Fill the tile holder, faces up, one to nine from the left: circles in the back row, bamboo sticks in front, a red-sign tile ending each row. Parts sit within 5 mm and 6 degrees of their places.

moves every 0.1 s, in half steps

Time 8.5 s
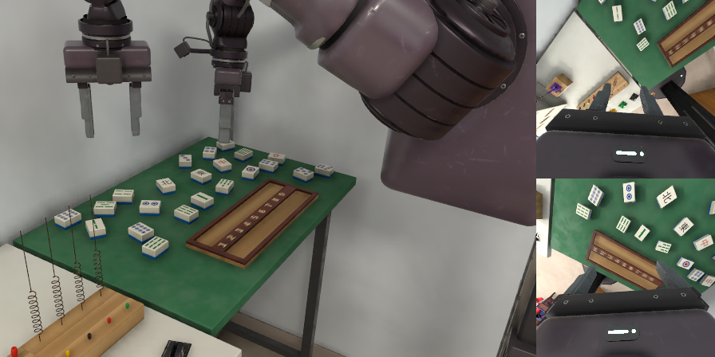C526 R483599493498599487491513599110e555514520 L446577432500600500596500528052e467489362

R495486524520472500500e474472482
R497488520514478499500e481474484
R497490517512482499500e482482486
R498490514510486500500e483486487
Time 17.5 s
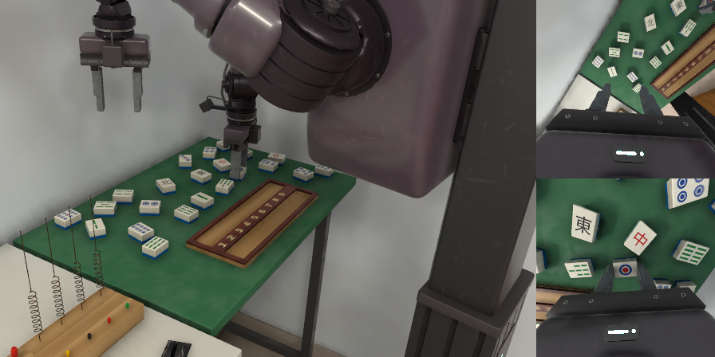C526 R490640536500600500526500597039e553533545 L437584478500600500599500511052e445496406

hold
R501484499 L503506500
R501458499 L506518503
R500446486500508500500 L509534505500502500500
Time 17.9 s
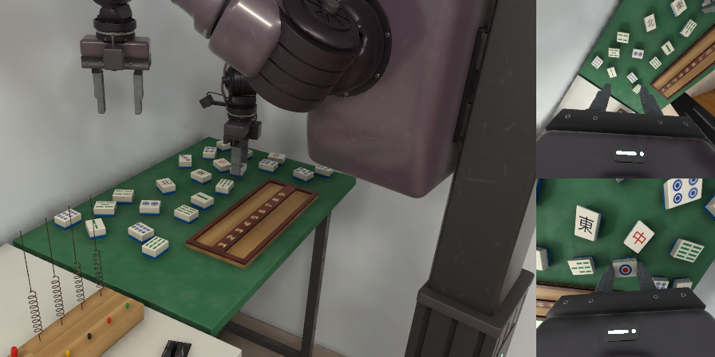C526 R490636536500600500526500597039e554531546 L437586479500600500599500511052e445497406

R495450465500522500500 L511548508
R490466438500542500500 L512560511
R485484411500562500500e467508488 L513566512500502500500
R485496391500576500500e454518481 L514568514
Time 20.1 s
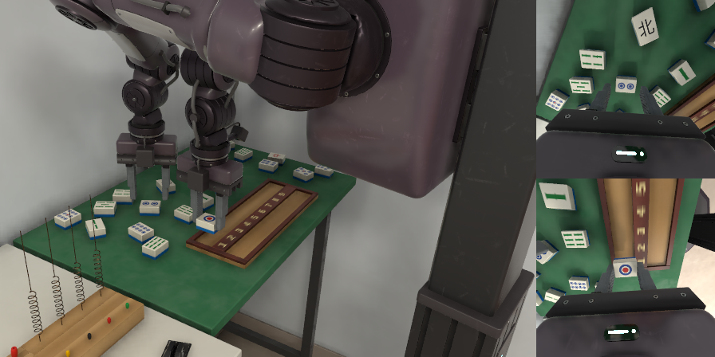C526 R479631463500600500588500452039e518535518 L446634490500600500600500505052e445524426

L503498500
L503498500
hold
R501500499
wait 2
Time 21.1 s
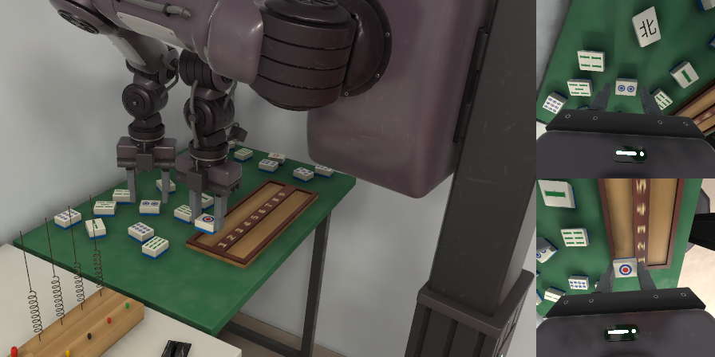C526 R478632462500600500588500452039e518535517 L446637490500600500600500506052e446525427

R501514499 L501522499
R503524500 L501516499
R503530500 L503510500
R501522496 L503506500
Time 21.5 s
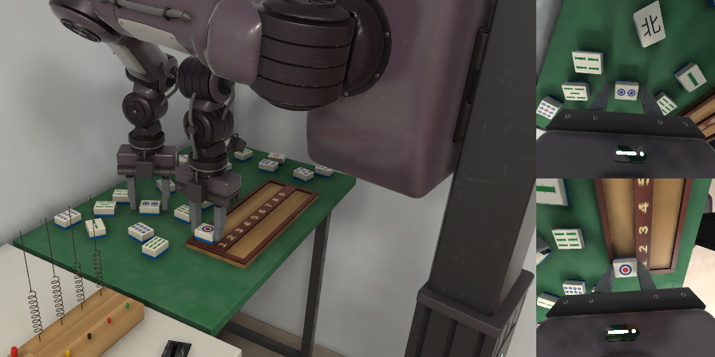C526 R478637462500600500588500452039e517538517 L446640490500600500600500506052e446528428

R498512493
hold
hold
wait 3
R500500497500500500514 L501498499500500500478
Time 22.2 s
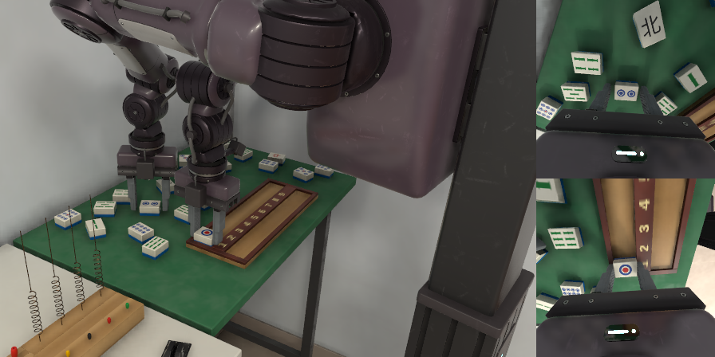C526 R478638461500600500588500452039e517539516 L446641490500600500600500505052e446528428

R500500497500500500513
hold
R501500499499500501500 L501498499
hold
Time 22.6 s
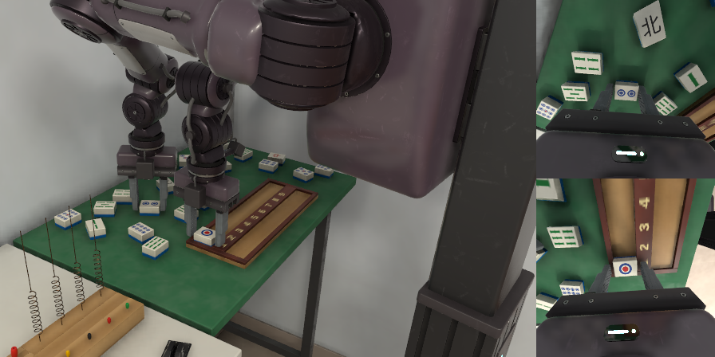C526 R478638461500600500588500452053e517539515 L446641490500600500600500505044e446528428

R503498500
hold
hold
R503488500 L501484499
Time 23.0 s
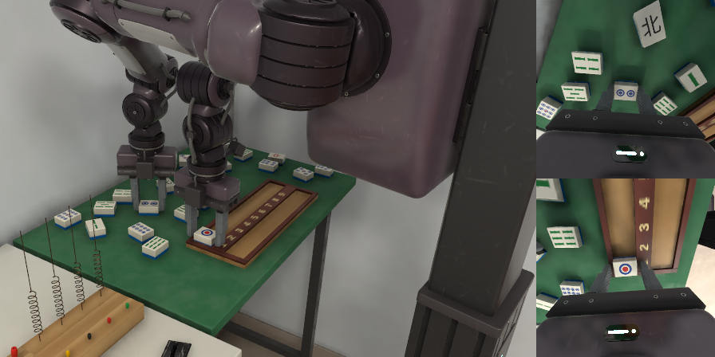C526 R478638461500600500588500452052e517539516 L446640490500600500600500505039e446528428

R503466500 L501458499
R506456511 L504454498
R513458532500498500500 L504476498
R525470560500496500500 L503494500
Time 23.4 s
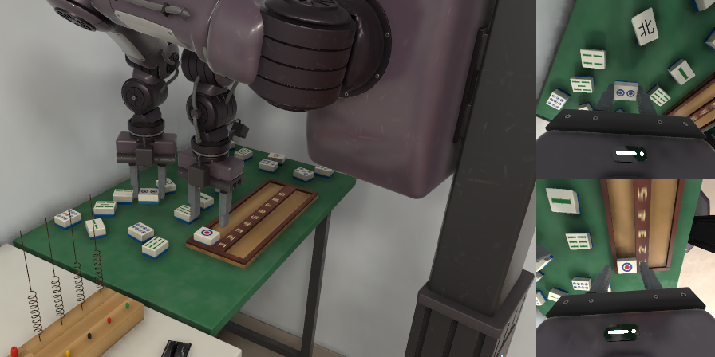C526 R480630466500600500588500453052e519534520 L446633490500600500600500505039e445524426

R534488586500494500500e554478563
R540498605500492500500e568478568
R545498615500492500500e581478569
R546498616500492500500
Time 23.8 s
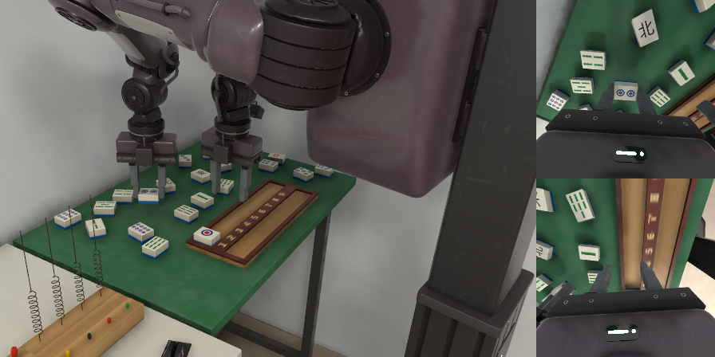C526 R488629490500600500591500458052e534529535 L446634490500600500600500505039e445524426

R546498616500492500500
R545500618501492499500 L510488493500504500500
R545500618501492499500 L527472484500512500500
R545498618500492500500e583486527 L547470471500520500500e495470485
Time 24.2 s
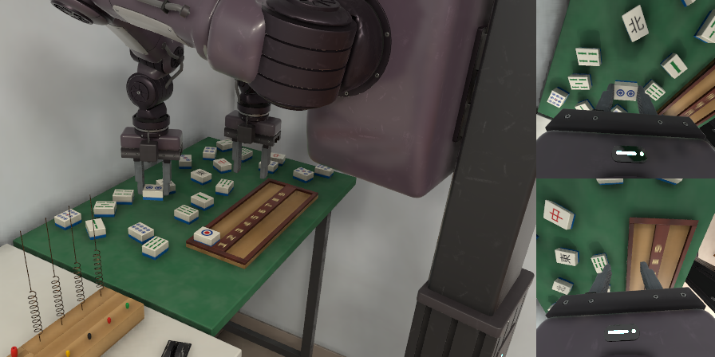C526 R498629517500600499593500464052e555527546 L450630488500600500600500499039e445522424

R546498616500492500500e575486520 L570484456500530500500e497474486
R545498615503492500500e568492513 L584496447500536500500e497482489
R543500617503492500500e558496509 L589500444500540500500e500486494
R540506611500494500500e545500505 L588504446500540500500e503494503
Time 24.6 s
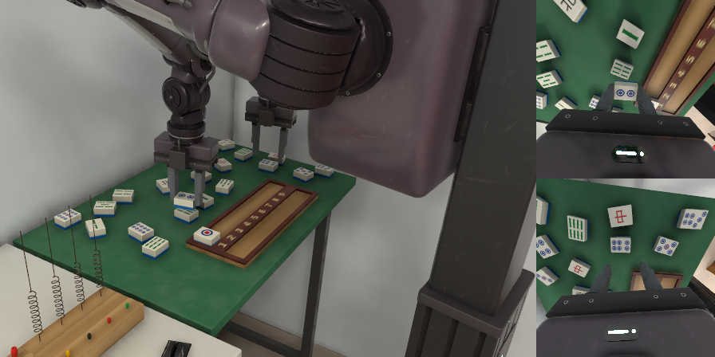C526 R507629540500600500595500469052e572525549 L467629478500600500597500475039e444517421

R537516600500494500500e530506504 L580510452500536500500e504500507
R531522580501494499500e514508503 L564514459499528499500e506504511
R521518556503496500500e507512501 L546510469499520499500
R512510531e504514501 L526506481500512500500
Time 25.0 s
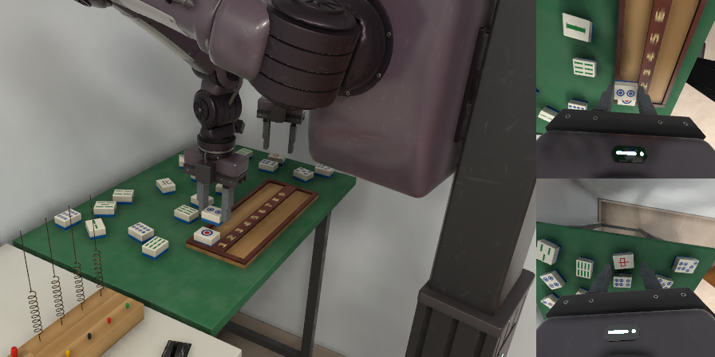C526 R514634559500600500596500473052e577526549 L482632470500600500588500453039e445517423

R506504508 L510502490
R501498499500500500500
L500498497
R500498497
hold
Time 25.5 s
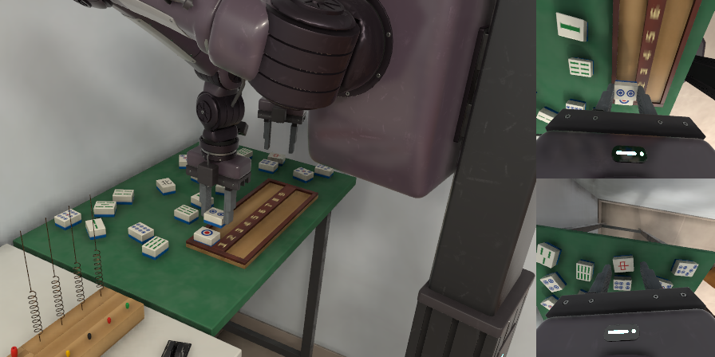C526 R514634560500600500596500473052e578527550 L482632469500600500588500452039e445517424

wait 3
R500498494 L498500496
hold
hold
R500496497
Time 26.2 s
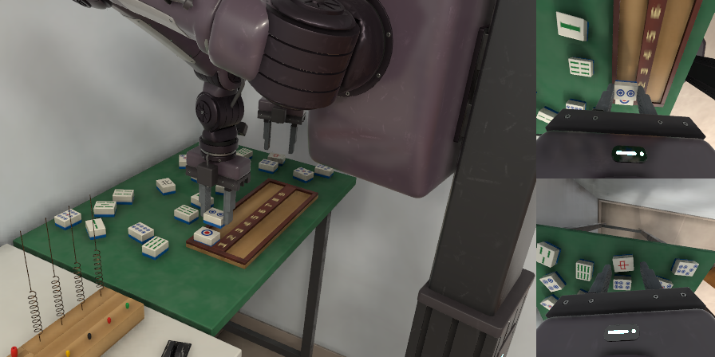C526 R514634560500600500596500473052e578527550 L482632469500600500588500452039e445517423

hold
R500498497
hold
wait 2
R496498496 L501504499
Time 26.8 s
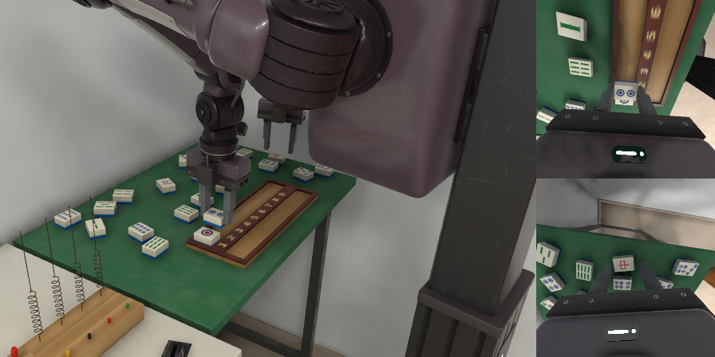C526 R514634560500600500596500473052e578527550 L482632469500600500588500452039e445517423

R491500495 L503512500
R496508496 L501524499
R500516497 L500530497
R500520497 L500524494
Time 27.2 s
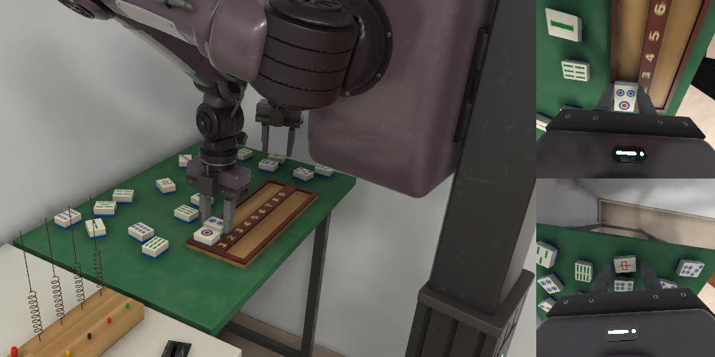C526 R513637559500600500596500473052e576528550 L482638469500600500588500452039e445520425

R500520497 L498512493
R500516497 L498506493
R501510499
R501504499
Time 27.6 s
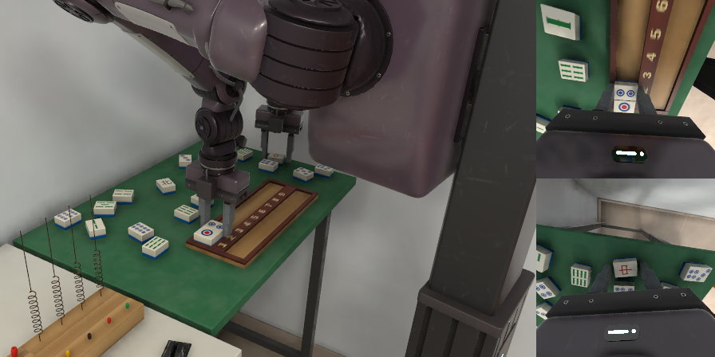C526 R513640559500600500596500473052e575530550 L482639469500600500588500452039e445522425

hold
R500498497
hold
hold
L500498497
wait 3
R500498497500500500478 L501500499500500500514
L500500497500500500513
hold
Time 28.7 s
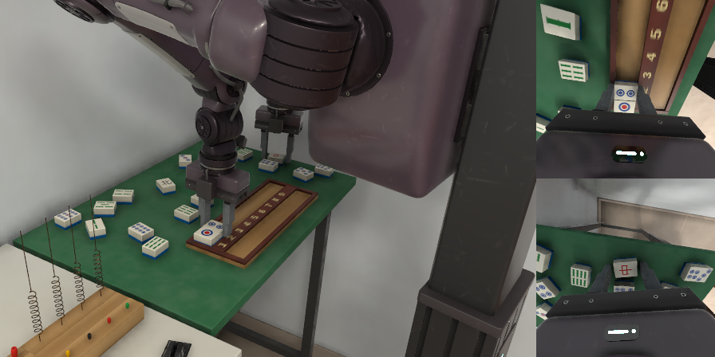C526 R513640559500600499596500473052e575530550 L482639469500600500588500452039e445522425

hold
hold
L501498499
R501488499 L501490499
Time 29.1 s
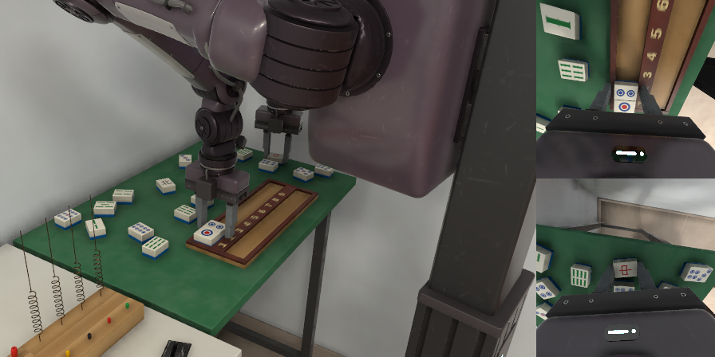C526 R513640559500600499596500473039e575530550 L482639469500600500588500452052e445522425

R501462499 L500472497
R501446490 L499460501500502500500
R499448472500504500500 L495462514
R499462452501508499500 L489470531500504500500
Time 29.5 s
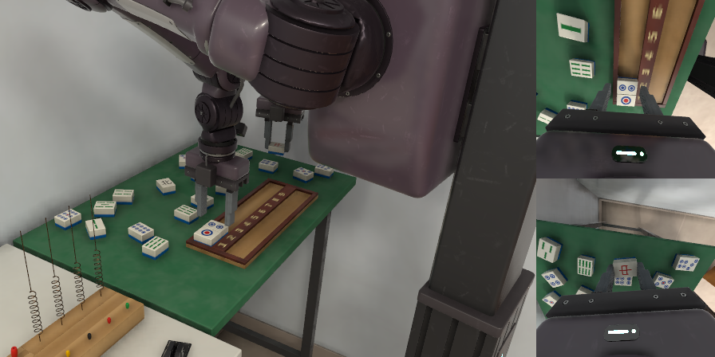C526 R513631557499600500596501472039e578527550 L481632470500600500587500451052e445517424

R497480431501512499500 L484482554501508499500
R493494412500514500500 L479492568500510500500e523498536
R494498403499516499500 L479500574500510500500e531502546
R495500401500516500500 L480506575500510500500
